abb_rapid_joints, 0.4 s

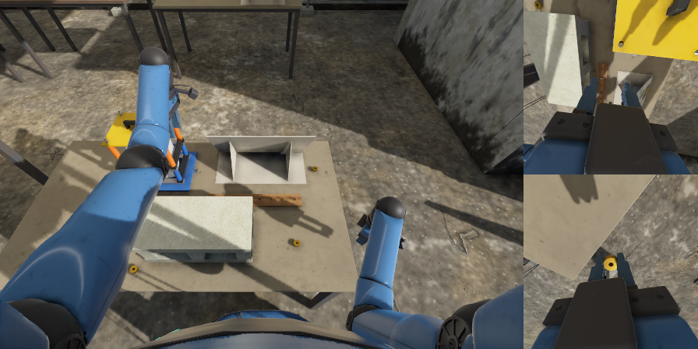R joints 24 2 95 0 -97 -73, 418 -369 75, 0 0 -100, 75 -66 0, 24. L joints 7 60 48 -4 -114 76, 696 301 347, -12 5 -99, 99 -10 -12, 45. Torso joints 714. Base. Head 0 54. Camera 103 0 910, 58 0 -81, 0 -100 0
T_ROB_R: MoveAbsJ [24.4,2.3,94.6,0.0,-97.1,-73.3], vmax, fine, tool0;
T_ROB_R: g_MoveTo 24.1;
T_ROB_L: MoveAbsJ [6.6,60.0,47.6,-4.1,-113.9,76.2], vmax, fine, tool0;
T_ROB_L: g_MoveTo 44.7;
Set_torso [714.1];
Set_base [0.0,0.0,0.0];
Set_head [0.1,54.3];

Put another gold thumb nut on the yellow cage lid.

T_ROB_R: MoveAbsJ [24.4,2.3,94.7,0.0,-97.1,-73.4], vmax, fine, tool0;
T_ROB_R: g_MoveTo 0.0;
T_ROB_L: MoveAbsJ [-0.5,51.5,55.5,-3.3,-114.7,80.3], vmax, fine, tool0;
Set_base [-0.2,-0.1,0.0];
